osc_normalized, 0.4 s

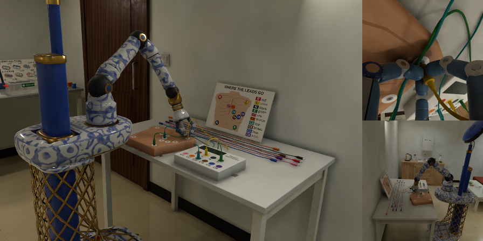R 484 -163 60, 6 -42 -90, 11 -90 43, 7, tips 0 -8 130, 12 6 133, -11 5 133. Base. Camera -713 -1258 614, 69 66 -28, 70 -72 3

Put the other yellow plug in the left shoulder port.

[0.000, 0.000, 0.000, 0.000, 0.000, 0.000, 0.73, 0.000, -0.095, 0.034, 0.107, 0.064, 0.059, -0.113, 0.067, 0.063, 0.000, 0.000, 0.000]
